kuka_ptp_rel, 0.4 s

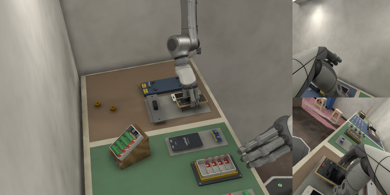R joints 1 92 -71 110 2 13 33, 293 -448 47, 0 0 -100, 48 87 0, 55, tips 13 15 134, 26 86 136, 7 86 135, -11 44 66. L joints 18 25 -38 126 -15 -59 90, 611 68 340, 53 -61 -59, -85 -35 -40, 104, tips 9 10 133, 25 -112 135, 7 -113 135, -11 -113 131. Torso joints 915. Base. Camera 1149 425 944, -48 -66 -58, -76 64 -10

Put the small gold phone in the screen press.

R: PTP_REL {A1 -31.48, A2 -3.01, A3 35.49, A4 7.39, A5 13.92, A6 -11.64, A7 -4.50}
R: GRIP(39.8)
R: SET_ring({ring_x 0.0, ring_y 1.6, ring_z -4.7})
L: PTP_REL {A1 0.05, A2 -0.03, A3 -0.01, A4 -0.03, A5 0.01, A6 -0.04, A7 -0.01}
